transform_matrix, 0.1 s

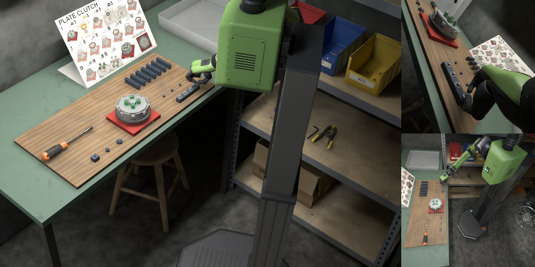R 286 -464 896, 20 -18 -96, 97 13 18, 0, tips 17 36 106, 19 56 108, 6 45 63, -10 43 56. Base. Camera -66 1304 2317, 13 -71 -69, -98 -21 4
matrix: -0.095 0.974 0.204 0.286 0.975 0.133 -0.181 -0.464 -0.203 0.181 -0.962 0.896; gripper: 0.000; thumb: 0.017 0.036 0.106; index: 0.019 0.056 0.108; middle: 0.006 0.045 0.063; ring: -0.010 0.043 0.056
base: 0.000 0.000 0.000

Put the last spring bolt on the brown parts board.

matrix: -0.095 0.974 0.204 0.285 0.975 0.133 -0.180 -0.463 -0.203 0.181 -0.962 0.894; thumb: 0.018 0.040 0.104; index: 0.019 0.051 0.105; ring: -0.010 0.042 0.056
